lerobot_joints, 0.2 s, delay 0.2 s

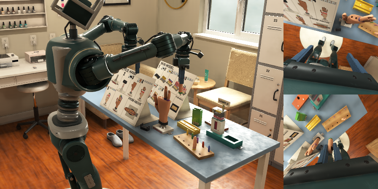R joints 116 32 -112 85 113 -85 67, 510 -167 337, -1 0 -100, -33 -94 1, 17. L joints 112 29 -90 118 -68 91 -79, 336 65 356, 0 0 -100, 21 -98 0, 110. Torso joints 496. Base. Camera -262 -1443 806, 38 86 -35, 92 -40 1
{"right_j1.pos": 116.4, "right_j2.pos": 31.6, "right_j3.pos": -112.5, "right_j4.pos": 84.9, "right_j5.pos": 113.5, "right_j6.pos": -85.3, "right_j7.pos": 66.9, "right_grip.pos": 15, "left_j1.pos": 111.7, "left_j2.pos": 29.5, "left_j3.pos": -90.0, "left_j4.pos": 117.9, "left_j5.pos": -68.2, "left_j6.pos": 90.6, "left_j7.pos": -79.2, "left_grip.pos": 100, "t1.pos": 495.5, "forward.pos": 0.0, "left.pos": 0.0, "turn_left.pos": 0.0}

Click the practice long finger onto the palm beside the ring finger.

{"right_j1.pos": 120.7, "right_j2.pos": 19.3, "right_j3.pos": -112.7, "right_j4.pos": 79.7, "right_j5.pos": 121.2, "right_j6.pos": -84.8, "right_j7.pos": 103.0, "right_grip.pos": 0, "left_j1.pos": 111.8, "left_j2.pos": 29.5, "left_j3.pos": -89.9, "left_j4.pos": 117.8, "left_j5.pos": -68.0, "left_j6.pos": 90.7, "left_j7.pos": -79.3, "left_grip.pos": 100, "t1.pos": 493.9, "forward.pos": 0.2, "left.pos": 0.1, "turn_left.pos": 0.0}
